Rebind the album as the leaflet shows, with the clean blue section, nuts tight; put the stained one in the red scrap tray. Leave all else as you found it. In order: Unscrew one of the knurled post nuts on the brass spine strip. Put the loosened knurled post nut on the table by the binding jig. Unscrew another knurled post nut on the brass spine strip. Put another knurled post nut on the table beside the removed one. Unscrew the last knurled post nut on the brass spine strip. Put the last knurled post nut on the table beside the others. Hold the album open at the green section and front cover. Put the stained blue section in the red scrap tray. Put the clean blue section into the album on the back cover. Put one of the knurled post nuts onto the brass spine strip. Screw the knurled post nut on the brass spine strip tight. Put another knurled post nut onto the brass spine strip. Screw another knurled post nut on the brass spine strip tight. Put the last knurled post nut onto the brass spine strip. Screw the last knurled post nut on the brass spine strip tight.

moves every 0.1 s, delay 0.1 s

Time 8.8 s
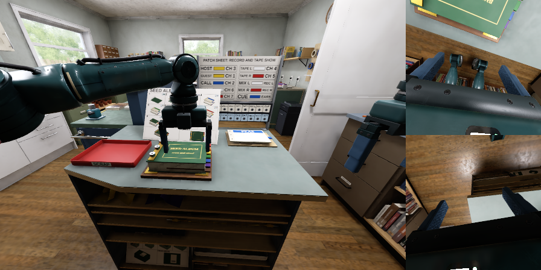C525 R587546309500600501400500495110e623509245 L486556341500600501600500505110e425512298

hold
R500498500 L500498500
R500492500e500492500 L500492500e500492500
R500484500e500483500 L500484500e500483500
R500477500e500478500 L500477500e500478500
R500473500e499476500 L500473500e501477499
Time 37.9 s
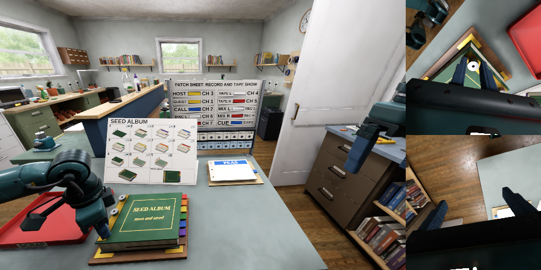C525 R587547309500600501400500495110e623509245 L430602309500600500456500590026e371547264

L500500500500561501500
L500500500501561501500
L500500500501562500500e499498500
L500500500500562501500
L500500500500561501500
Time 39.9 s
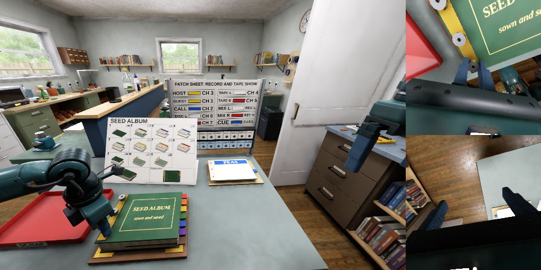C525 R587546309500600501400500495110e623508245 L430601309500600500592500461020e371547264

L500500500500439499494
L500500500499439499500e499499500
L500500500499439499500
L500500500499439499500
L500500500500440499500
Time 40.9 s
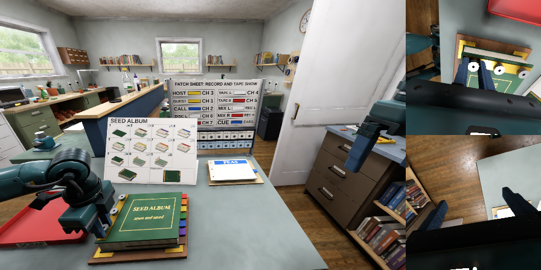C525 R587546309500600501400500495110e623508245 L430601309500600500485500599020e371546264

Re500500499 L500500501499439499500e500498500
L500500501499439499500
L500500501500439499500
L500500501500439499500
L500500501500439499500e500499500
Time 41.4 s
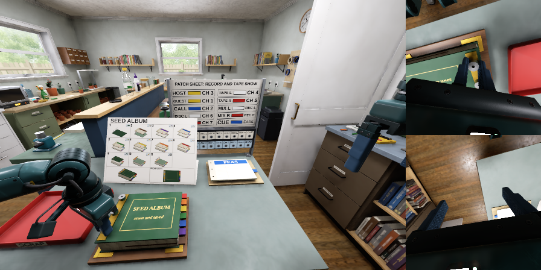C525 R587546309500600501400500495110e623508245 L430601309500600500402500519020e371547263

Re502503502 L500500501499439499500
L500500500499439499500
L500500500499439500500
L500500500499439499500e500498501
L500500500500439499500
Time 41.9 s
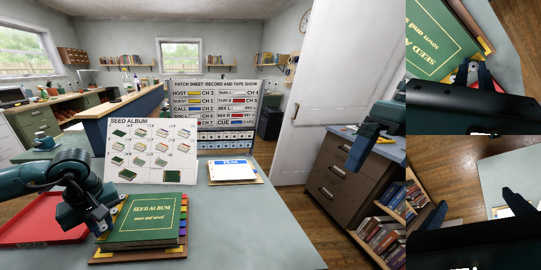C525 R587546309500600501400500495110e623509245 L430601309500600500432500427019e371547264

L500500500500439499500
L500500500499439499500
L500500500499443499500e500498501
L500500501500464500500
L500500501500489500510
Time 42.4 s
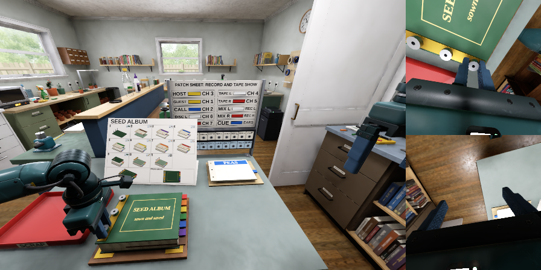C525 R587547309500600501400500495110e623509245 L430602309500600500530500405019e371547263

L500500501500522500507
L501500500500547501500
L501500500501559501500
L500500500501561501500
Re499500500 L499500499500561501500e499498499
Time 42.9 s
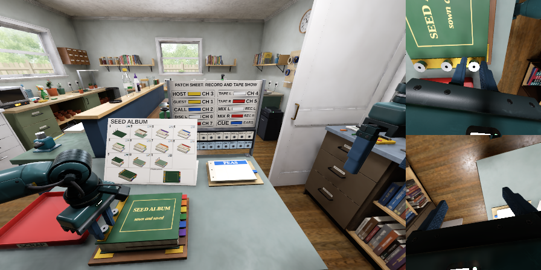C525 R587547309500600501400500495110e623509245 L430602309500600500458500409026e371548264

L500500499500561501500
L500500500501562500500
L500500500501562500500
L500500500501561501500
L500500500501561501500e500498501
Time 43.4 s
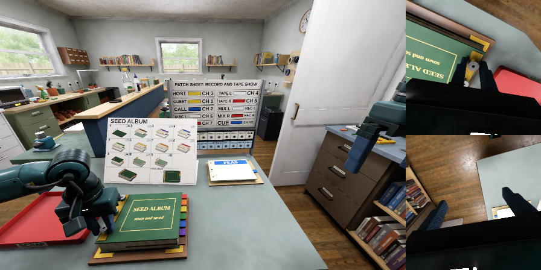C525 R587547309500600501400500495110e623509245 L430602309500600500400500499026e371547263

L500500500500561501500
L500500500500561501500
L500500500501562501500
L500500500501560501500e499499500
L500500500500561501500
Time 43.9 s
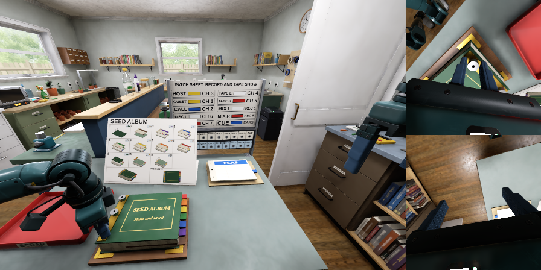C525 R587547309500600501400500495110e623509245 L430602309500600500455500590026e371547264

L500500500500561501500
L500500500501561500500
L500500500501561500500e499498499
L500500500500561501500
L500500500500562501500
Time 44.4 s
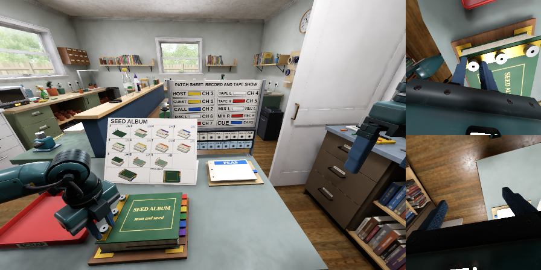C525 R587547309500600501400500495110e623509245 L430602309500600500561500579026e371547264

L500500500501562501500
L499500500501561501500
Re499500500 L500500500500561501500e500498500
L500500500500561501500
L500500500501561501500
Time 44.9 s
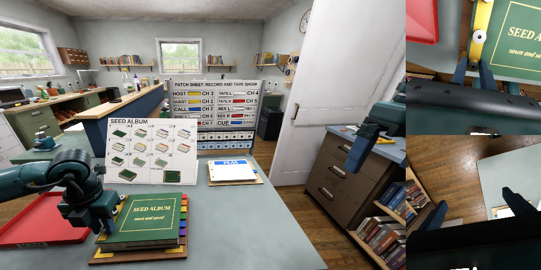C525 R587547309500600501400500495110e623509245 L430601309500600500598500479026e371547263

L500500500501557501500
L500500500500536500500
L500500500500514500500
hold
L500500500
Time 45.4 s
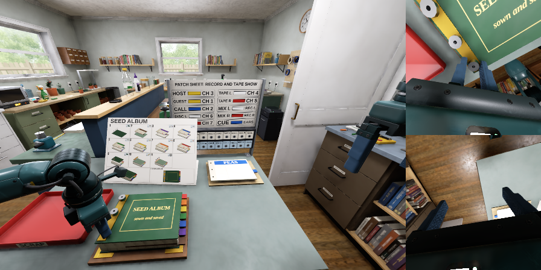C525 R587546309500600501400500495110e623509245 L430601309500600500572500431026e371547263

L500500500500499500489
hold
L500500500500495500500
L500500500500474500500
Re499500500 L500500500499452500500e500497501
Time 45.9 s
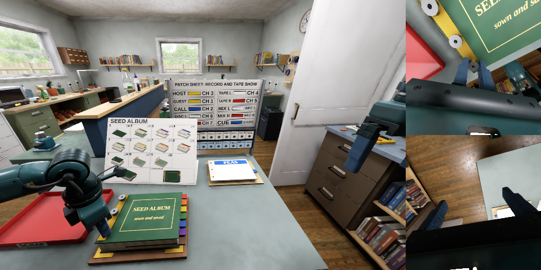C525 R587546309500600501400500495110e623509245 L430601309500600500577500436020e371547263

L500500500499442499494
L500500500499440499500
L500500500500439499500
L500500500500439499500e500499501
L500500500500438499500
